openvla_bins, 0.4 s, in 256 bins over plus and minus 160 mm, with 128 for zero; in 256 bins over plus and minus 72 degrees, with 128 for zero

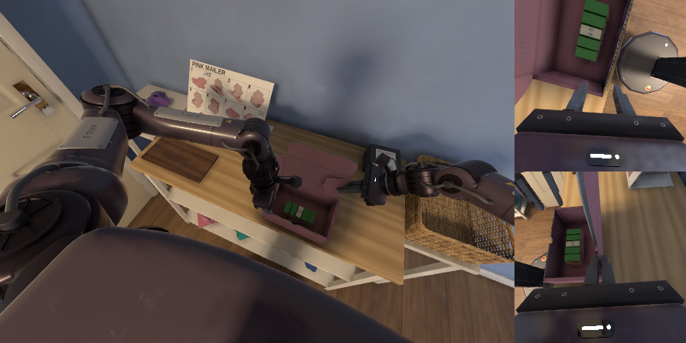R 274 54 626, -64 16 75, 42 -75 52, 4. L 43 106 634, 19 58 80, -26 81 -53, 45. Base. Camera 700, 0 -57 -82

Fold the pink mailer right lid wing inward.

127 128 128 128 128 128 0 78 75 149 132 109 87 152 128 128 128
